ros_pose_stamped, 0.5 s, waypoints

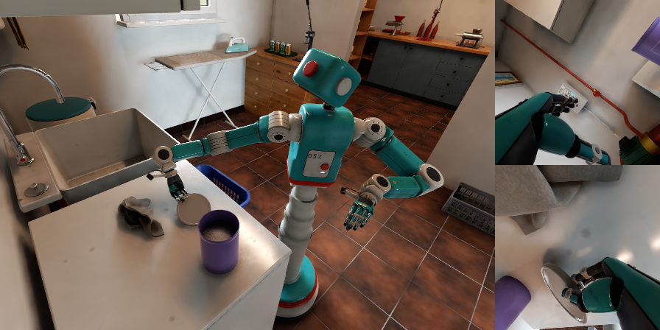R 228 -449 45, 70 70 -17, -12 -12 -99, 0, tips 10 23 82, 14 33 83, 2 33 81, -8 29 80, -18 31 73. L 365 21 135, 61 -45 -65, -53 38 -76, 63, tips 10 8 81, 14 -70 82, 3 -70 83, -8 -70 80, -19 -69 68. Camera 796 -236 620, -81 -1 -59, -5 100 5
right_pose: {position: {x: 0.2277, y: -0.4485, z: 0.0447}, orientation: {x: -0.707, y: 0.294, z: -0.247, w: 0.595}}
right_gripper: {position: 0.0003}
right_thumb: {thumb_x: 0.0105, thumb_y: 0.0228, thumb_z: 0.0824}
right_index: {index_x: 0.0143, index_y: 0.0331, index_z: 0.0828}
right_middle: {middle_x: 0.0024, middle_y: 0.0329, middle_z: 0.0808}
right_ring: {ring_x: -0.0083, ring_y: 0.0294, ring_z: 0.0804}
right_little: {little_x: -0.0181, little_y: 0.0313, little_z: 0.0729}
left_pose: {position: {x: 0.3649, y: 0.0213, z: 0.1348}, orientation: {x: -0.411, y: 0.810, z: -0.374, w: 0.188}}
left_gripper: {position: 0.0634}
left_thumb: {thumb_x: 0.0099, thumb_y: 0.0077, thumb_z: 0.0813}
left_index: {index_x: 0.0141, index_y: -0.0696, index_z: 0.0820}
left_middle: {middle_x: 0.0028, middle_y: -0.0701, middle_z: 0.0825}
left_ring: {ring_x: -0.0083, ring_y: -0.0702, ring_z: 0.0802}
left_little: {little_x: -0.0186, little_y: -0.0687, little_z: 0.0676}

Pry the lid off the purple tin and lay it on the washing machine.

right_pose: {position: {x: 0.2278, y: -0.4492, z: 0.0348}, orientation: {x: -0.775, y: 0.322, z: -0.208, w: 0.502}}
right_gripper: {position: 0.0065}
right_thumb: {thumb_x: 0.0107, thumb_y: 0.0176, thumb_z: 0.0825}
right_index: {index_x: 0.0140, index_y: 0.0380, index_z: 0.0830}
right_middle: {middle_x: 0.0024, middle_y: 0.0379, middle_z: 0.0808}
right_ring: {ring_x: -0.0084, ring_y: 0.0350, ring_z: 0.0806}
right_little: {little_x: -0.0190, little_y: 0.0343, little_z: 0.0739}
left_pose: {position: {x: 0.3648, y: 0.0213, z: 0.1348}, orientation: {x: -0.409, y: 0.811, z: -0.374, w: 0.187}}
left_thumb: {thumb_x: 0.0099, thumb_y: 0.0076, thumb_z: 0.0814}
left_index: {index_x: 0.0142, index_y: -0.0692, index_z: 0.0816}
left_middle: {middle_x: 0.0026, middle_y: -0.0697, middle_z: 0.0827}
